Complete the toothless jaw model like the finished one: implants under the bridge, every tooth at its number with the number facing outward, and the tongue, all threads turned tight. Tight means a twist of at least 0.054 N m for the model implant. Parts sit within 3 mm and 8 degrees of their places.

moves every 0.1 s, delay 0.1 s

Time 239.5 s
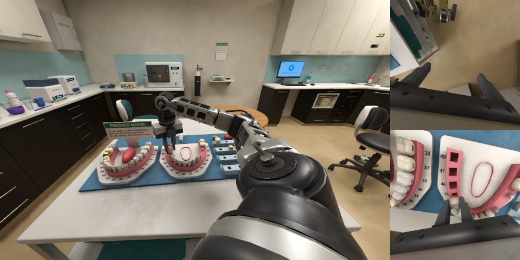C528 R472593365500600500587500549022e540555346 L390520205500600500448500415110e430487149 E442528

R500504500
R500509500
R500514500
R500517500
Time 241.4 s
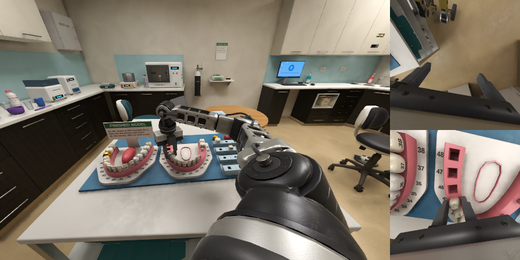C528 R472601365500600500587500549031e541557346 L390520205500600500448500415110e430487149 E442528

R502472500500499500504
R511479503500495500500
R522491506500491500500
R537498510500484500500
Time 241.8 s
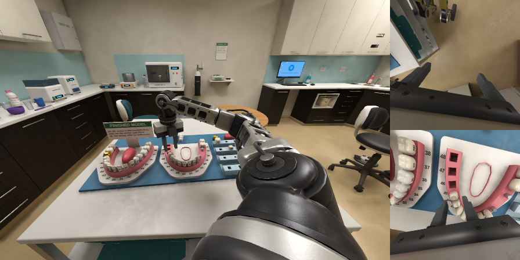C528 R474591365500600500585500552035e542554346 L390520205500600500448500415110e430487149 E442528

R550500514500477500500
R557500516500474500500
R560500516500473500500
R560500517500472500500
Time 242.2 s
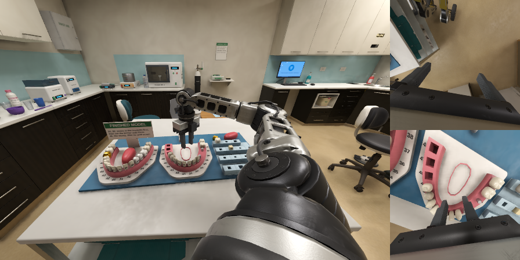C528 R497591372500600500562500579035e564540339 L390520205500600500448500415110e430487149 E442528

R560499517500472500500
R560499517500472500500e526475476
R559500517500472500500
R557500516500473499500
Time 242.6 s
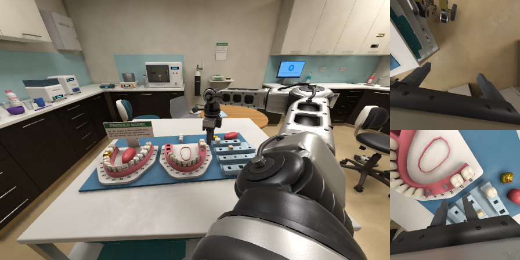C528 R521590379500600500529500596035e574530331 L390520205500600500448500415110e430487149 E442528

R553500515500475499500
R540501511500481500500
R526502507500488500500
R513507503500494499500
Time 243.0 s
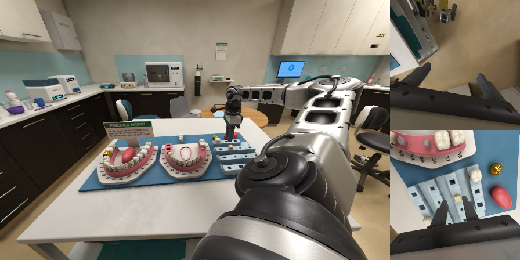C528 R543590385499600500495500600035e580525324 L390520205500600500448500415110e430487149 E442528

R503513501
R500513500
R500509500500500500500
hold
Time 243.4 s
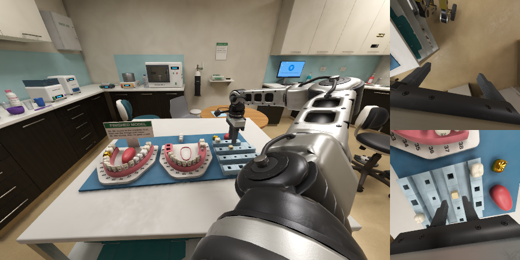C528 R546595386500600500489500599035e580525324 L390520205500600500448500415110e430487149 E442528

R499501500
hold
hold
R500504500
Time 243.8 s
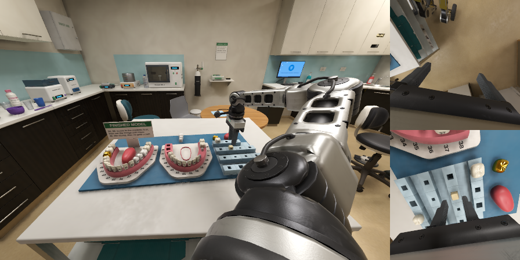C528 R546596386500600500489500599035e580526324 L390520205500600500448500415110e430487149 E442528

R500508500
R500516500
R500521500
R500517500
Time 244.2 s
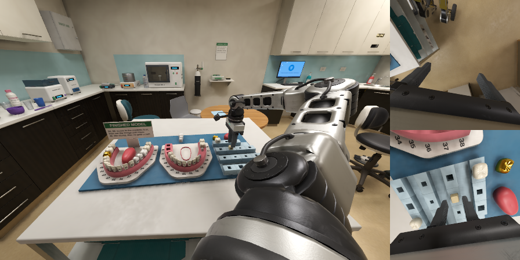C528 R546601386500600500489500599035e579526325 L390520205500600500448500415110e430487149 E442528

R500510500
R500505500
hold
hold
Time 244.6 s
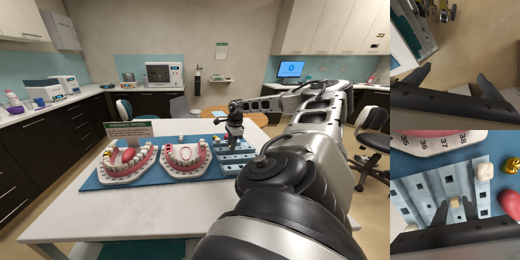C528 R546605386500600500489500599035e579527326 L390520205500600500448500415110e430487149 E442528

R500500500500500500465
hold
hold
hold
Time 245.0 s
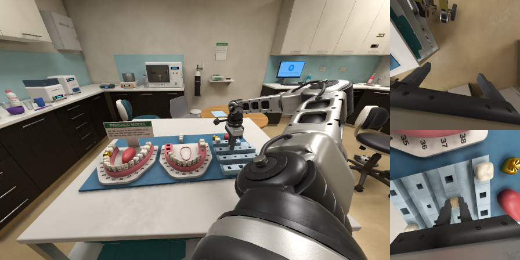C528 R546605386500600500489500599019e579527326 L390520205500600500448500415110e430487149 E442528

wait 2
R500494500
R500486500
R500472500e505497494
R497462499500501500500e505497494
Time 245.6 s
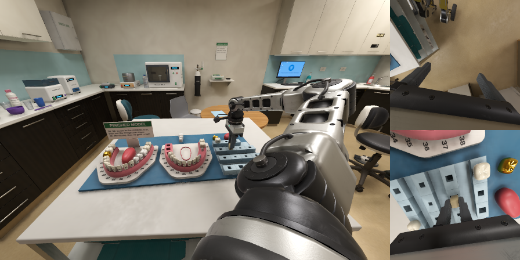C528 R546601386500600500489500599019e579526325 L390520205500600500448500415110e430487149 E442528

R489466498500505500500
R478478496500511500500
R462490493500518500500
R449497491500525500500
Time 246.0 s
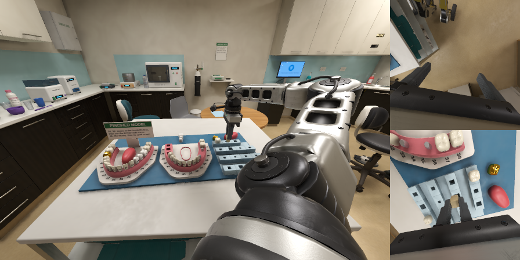C528 R539588385500600500501500600019e580526325 L390520205500600500448500415110e430487149 E442528

R441500490500529500500
R439501489500530500500
R438501488500530500500
R438500489500531500500
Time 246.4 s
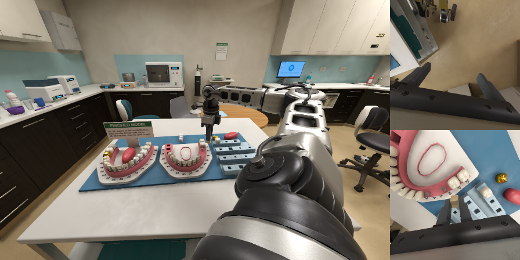C528 R513588380500600500542500591019e571532333 L390520205500600500448500415110e430487149 E442528

R439500489500531501500
R439500489500531501500e452534520
R440500489500530500500e447528516
R444500490500528500500
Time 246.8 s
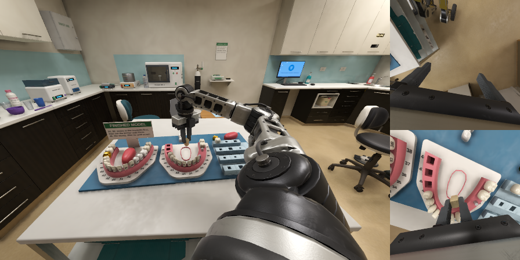C528 R486588375500600500578500562019e553549344 L390520205500600500448500415110e430487149 E442528

R456501492500522500500
R471502495500515500500e474503503
R486507497500508500500e490500501
R495512499e499501500
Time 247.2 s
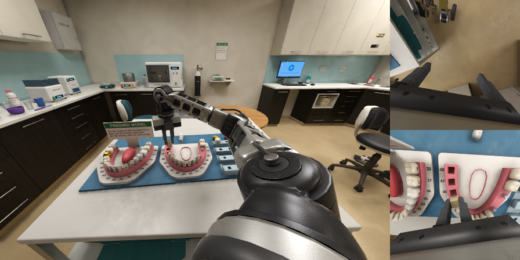C528 R470589371500600500593500537019e534555347 L390520205500600500448500415110e430487149 E442528

R499513500
R501510500
R501505500
hold
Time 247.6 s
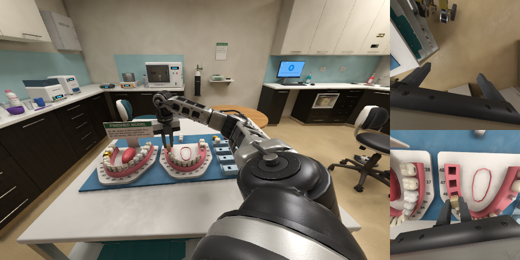C528 R469593371500600500593500536019e534556347 L390520205500600500448500415110e430487149 E442528

hold
R500501500
R500504500
R500509500
R500514500
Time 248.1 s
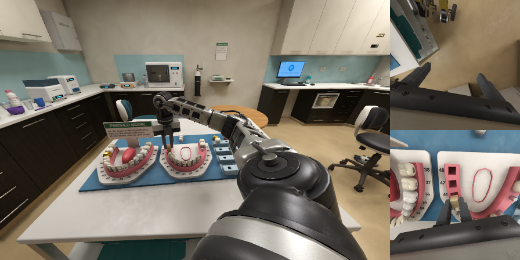C528 R469595371500600500593500536019e535556347 L390520205500600500448500415110e430487149 E442528

R500516500
R500516500
R500511500
R500506500
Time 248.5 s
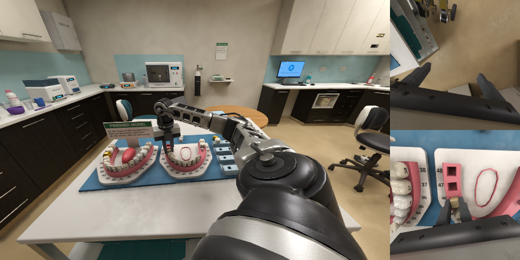C528 R469602371500600500593500536019e536558346 L390520205500600500448500415110e430487149 E442528

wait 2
R500501500500500500500
hold
R500501500500500500510
R500501500500500500509
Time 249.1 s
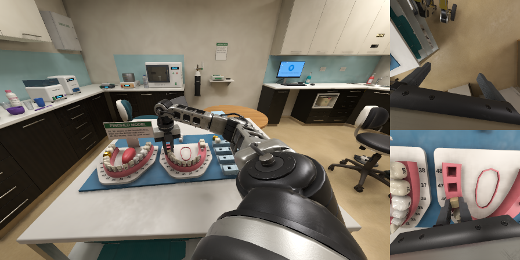C528 R469602371500600500593500536019e536558346 L390520205500600500448500415110e430487149 E442528

hold
hold
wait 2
R500494500
R500486500
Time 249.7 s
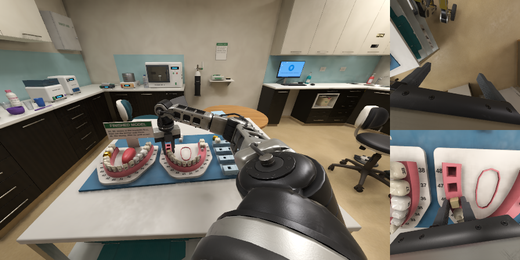C528 R469602371500600500593500536028e536558346 L390520205500600500448500415110e430487149 E442528

R502477501500499500500
R505473502500497500517
R516480507500491500500
R529491514500483500500
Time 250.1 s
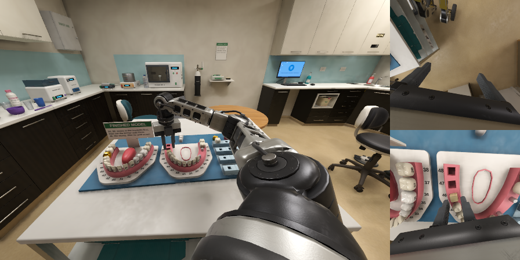C528 R470594372500600500592500538039e536556347 L390520205500600500448500415110e430487149 E442528

R542499520500474500500
R551501524500468500500
R556500526500466500500
R557499526500465500500
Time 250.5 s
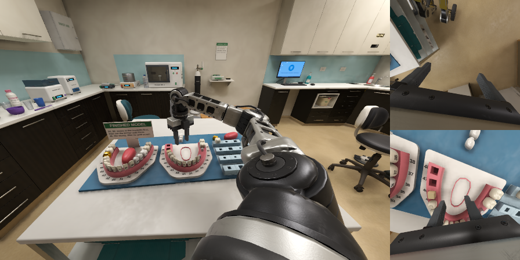C528 R487591380500600500573500568045e549550345 L390520205500600500448500415110e430487149 E442528

R557500527500465500500
R556500527500465500500
R555500526500466500500
R552500524500468500500
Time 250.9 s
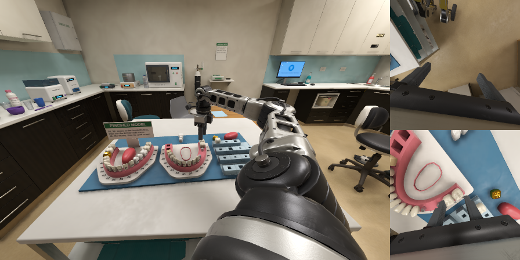C528 R515591393499600500523500597045e564541339 L390520205500600500448500415110e430487149 E442528

R541500518501474500500
R527501512501482499500
R514506507500491499500
R505510503
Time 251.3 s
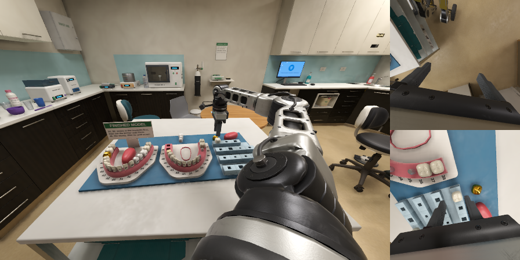C528 R530591400500600500491500600045e566539338 L390520205500600500448500415110e430487149 E442528

R500511500500499500500
R499508500
R500504500
hold
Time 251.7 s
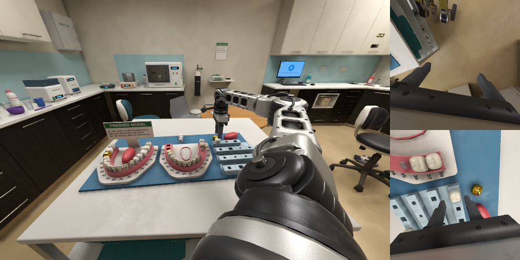C528 R531595401500600500488500599045e566539338 L390520205500600500448500415110e430487149 E442528

hold
hold
R500503500
R500508500
R500515500
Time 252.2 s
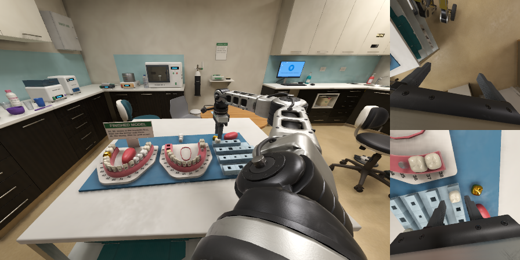C528 R531596401500600500489500599045e566539338 L390520205500600500448500415110e430487149 E442528

R499520500
R500518500
R500511500
R500505500
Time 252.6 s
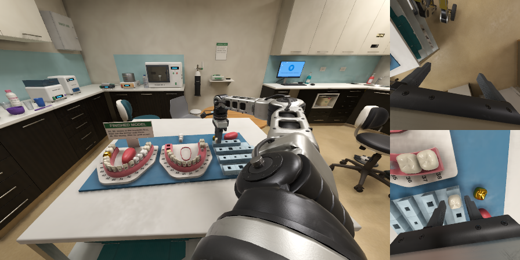C528 R531604401500600500489500599045e565540338 L390520205500600500448500415110e430487149 E442528

hold
hold
R500500500500500500460
R500500500500500500460
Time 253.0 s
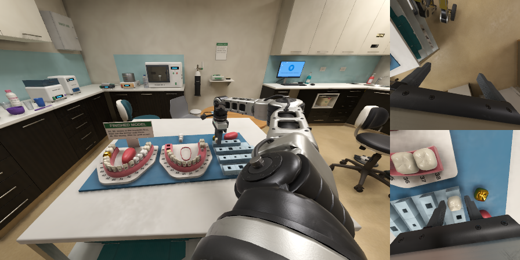C528 R531605401500600500489500599033e565540338 L390520205500600500448500415110e430487149 E442528

R500500500500500500467
hold
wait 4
R500494500
R500485500
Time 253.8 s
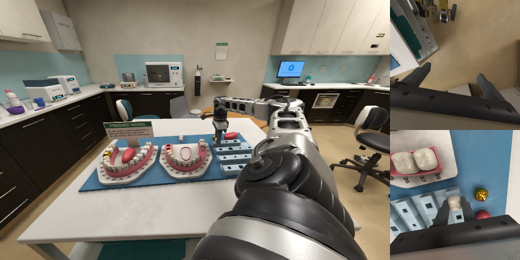C528 R531605401500600500489500599028e565540338 L390520205500600500448500415110e430487149 E442528

R500470499
R497460499500502500500
R488466496500508500500
R476479492500516500500
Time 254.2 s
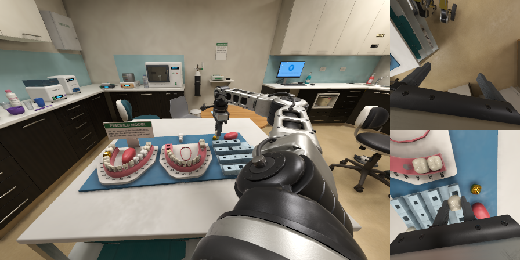C528 R530591401500600500491500600028e566539338 L390520205500600500448500415110e430487149 E442528

R460491487500526500500
R447497483500534500500
R440500481500537500500
R439500480500539500500
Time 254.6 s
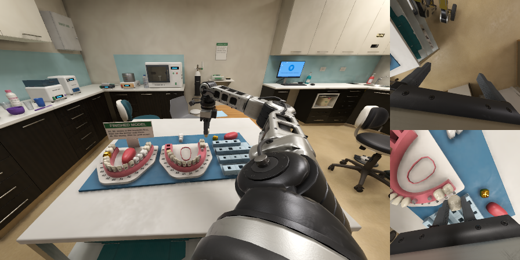C528 R511587394500600500533500595028e561543341 L390520205500600500448500415110e430487149 E442528

R439501480499540500500e462516513
R439500480499540500500e458514511
R440500481500539500500
R444501482500537500500
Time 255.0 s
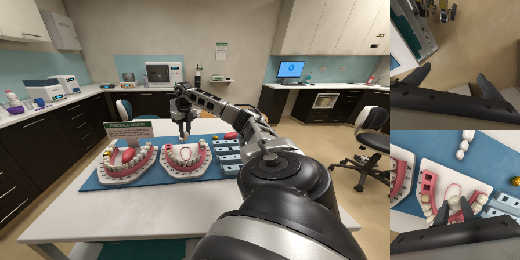C528 R481587384500600500584500555028e539553347 L390520205500600500448500415110e430487149 E442528

R456501485500530500500
R469502490500521500500e477500501
R484507495500511501500
R495512498500504501500
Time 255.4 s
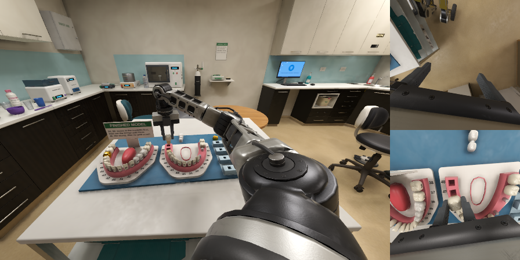C528 R467588379500600500597500525028e528554347 L390520205500600500448500415110e430487149 E442528

R500513499500501500500
R500509500
R500505500
hold
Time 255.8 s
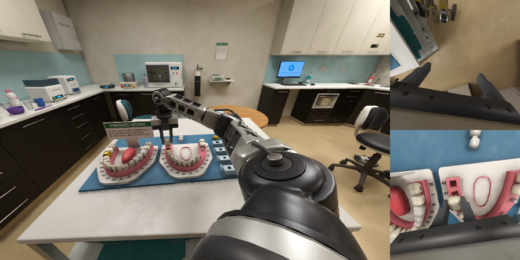C528 R466593379500600500597500523028e529555347 L390520205500600500448500415110e430487149 E442528

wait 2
R500501501
R500504501
R500510500
R500514500
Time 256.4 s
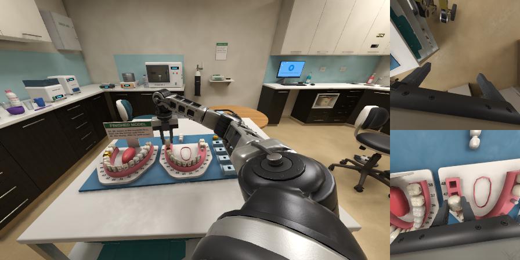C528 R467594379500600500597500524028e529556347 L390520205500600500448500415110e430487149 E442528

R500516500
R500516500
R500511500
R500506500
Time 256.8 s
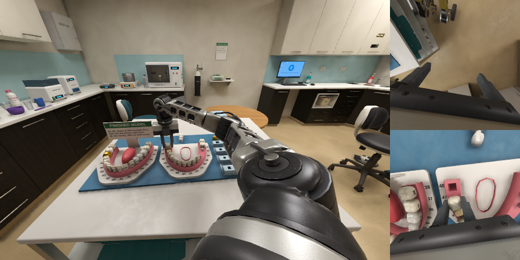C528 R467600379500600500597500524028e529558347 L390520205500600500448500415110e430487149 E442528

hold
hold
hold
R500501500500500500510
R500501500500500500509
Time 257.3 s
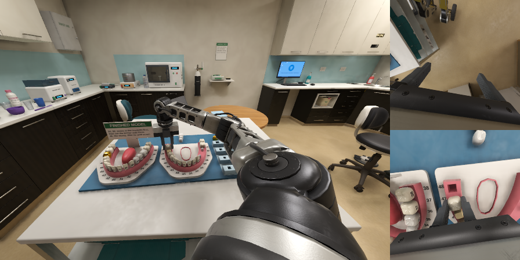C528 R467601379500600500597500524033e530558347 L390520205500600500448500415110e430487149 E442528

hold
hold
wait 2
R500493500
R500486500
